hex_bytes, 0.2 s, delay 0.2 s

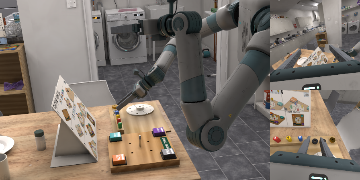R -124 676 1669, -78 63 5, 6 0 100, 42. L -31 199 1200, -67 14 73, 74 11 66, 128. Base. Camera 738, -2 33 94, 100 6 0

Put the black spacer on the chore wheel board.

7FE7F77FC800800800AB1800800800800800800000800800800
